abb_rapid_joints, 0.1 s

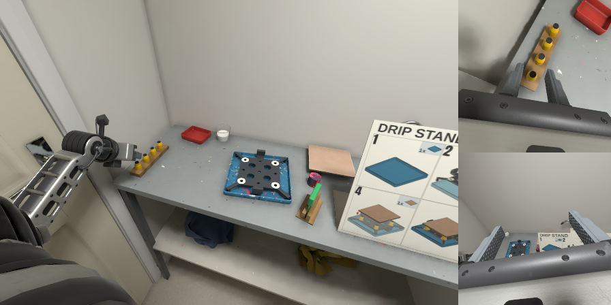R joints 102 61 -37 123 -97 76 39, 397 -179 585, 86 48 -19, 49 -87 0, 110. L joints -21 39 42 105 -142 64 10, 369 603 85, 62 35 -71, 49 -87 0, 37. Torso joints 464. Base. Head 33 38. Camera 112 47 500, 66 43 -61, 55 -84 0
T_ROB_R: MoveAbsJ [101.9,60.6,-36.8,123.2,-97.2,76.4,39.3], vmax, fine, tool0;
T_ROB_R: g_MoveTo 110.0;
T_ROB_L: MoveAbsJ [-20.6,39.1,41.7,105.4,-141.8,64.0,9.7], vmax, fine, tool0;
T_ROB_L: g_MoveTo 37.5;
Set_torso [464.2];
Set_base [0.0,0.0,0.0];
Set_head [33.1,37.9];

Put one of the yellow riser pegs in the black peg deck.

T_ROB_R: MoveAbsJ [101.9,60.5,-36.8,123.2,-97.3,76.4,39.3], vmax, fine, tool0;
T_ROB_L: MoveAbsJ [-19.7,38.6,39.9,103.1,-142.6,61.8,9.1], vmax, fine, tool0;
Set_head [33.0,37.7];
